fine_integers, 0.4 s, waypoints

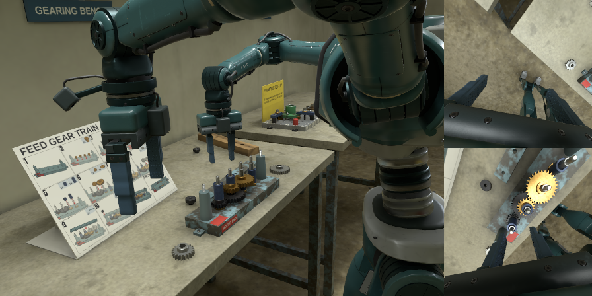R 415 -76 174, -1 1 -100, -81 -59 0, 44. L 369 380 290, 0 0 -100, 19 -98 0, 110. Base. Camera 97 792 492, 32 -90 -30, -94 -32 -6
41460,-7640,17404,-27929,14254,152,4366,36920,38004,29047,-31232,-3071,12,11000,0,0,0

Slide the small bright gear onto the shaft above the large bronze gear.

44142,6815,16033,-28705,12851,70,4366,36970,38032,29042,-31242,-3069,6,11000,3,-8,-1
